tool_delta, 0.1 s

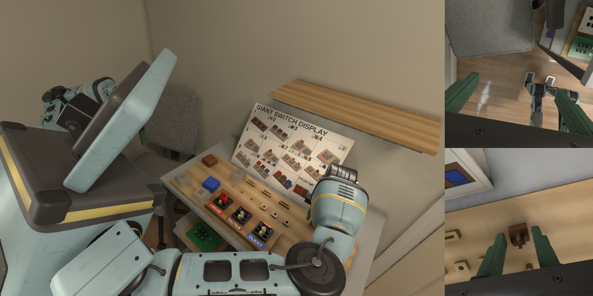R 350 611 414, 0 100 0, 74 0 -67, 37. L -362 536 772, 0 100 0, 74 0 -67, 110. Base. Camera 658, 3 60 80, 100 -5 0

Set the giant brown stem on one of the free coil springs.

R500500510500500500500 L500500500 B500500500
